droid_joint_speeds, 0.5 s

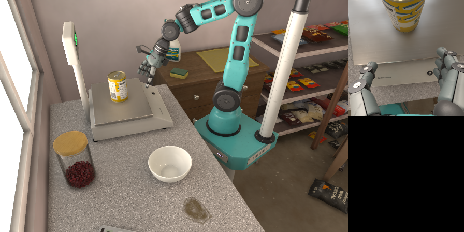R joints 57 -9 131 -17 30 71, 275 -246 189, 44 -22 -87, -44 -90 1, 94, tips 0 -55 122, 19 53 124, 0 54 124, -19 53 123. Camera 814 589 732, -51 -61 -60, -77 64 0

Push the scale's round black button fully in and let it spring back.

[1.01, 0.15, 0.21, -0.54, 0.07, -1.07, 0.11, 0.000, 0.000, 0.000, 0.000, 0.000, 0.000, 0.000, 0.000, 0.000, 0.000, 0.000, 0.000]
